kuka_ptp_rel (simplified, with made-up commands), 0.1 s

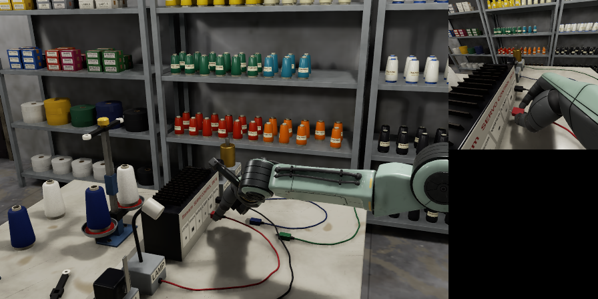R joints 0 23 63 -45 -59 118, 767 -125 60, 61 0 -80, -1 -100 0, 5, tips 20 38 149, 21 70 150, 8 54 76, -14 52 67. Torso joints 735. Camera 316 767 599, 41 -84 -34, -90 -43 -3

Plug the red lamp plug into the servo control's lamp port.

PTP_REL {A1 0.02, A2 0.47, A3 -0.73, A4 -0.10, A5 0.19, A6 0.20}
GRIP(0.0)
